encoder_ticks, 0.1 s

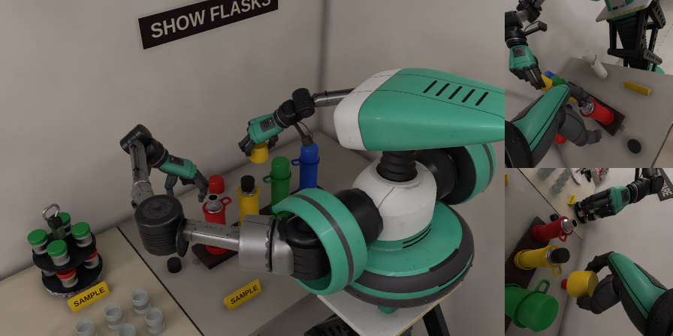R joints 94 44 -92 109 67 -50 -8, 523 -48 290, 48 -16 -86, 31 95 -1, 50, tips 15 13 124, 23 78 125, 6 78 125, -10 43 56, -22 42 51. L joints 88 43 -86 66 124 -95 -93, 498 218 257, -2 0 -100, 47 88 0, 58, tips 15 -10 124, 24 -83 125, 7 -83 125, -10 -40 66, -22 -39 60. Torso joints 385. Base. Camera -445 666 1116, 65 -47 -60, -60 -80 -3
3113,2553,1005,3291,2807,1484,1955,50,15,13,124,23,78,125,6,78,125,-10,43,56,-22,42,51,3046,2539,1073,2795,3460,970,987,58,15,-10,124,24,-83,125,7,-83,125,-10,-40,66,-22,-39,60,385,0,0,2048

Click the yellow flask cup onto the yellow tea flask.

3098,2489,1005,3306,2736,1455,2050,35,18,48,115,22,60,122,6,59,120,-10,43,56,-21,41,51,3045,2539,1073,2795,3460,971,987,58,16,-10,124,24,-83,125,7,-82,125,-10,-40,66,-21,-39,60,384,0,0,2048
